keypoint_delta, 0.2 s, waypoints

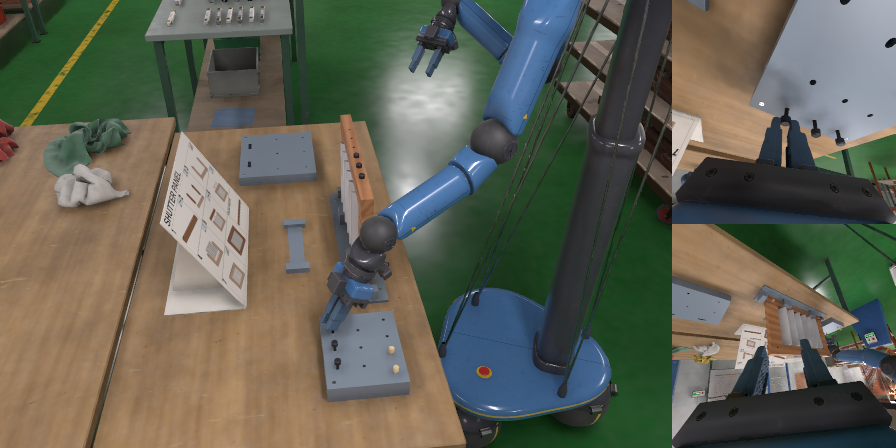R 232 640 1634, -45 68 -58, 79 0 -61, 45. L -29 907 898, -45 87 -21, 43 0 -90, 12. Base. Camera 982, -1 59 81, 100 2 0

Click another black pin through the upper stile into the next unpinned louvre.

L500489500495501511505501489 B500500500
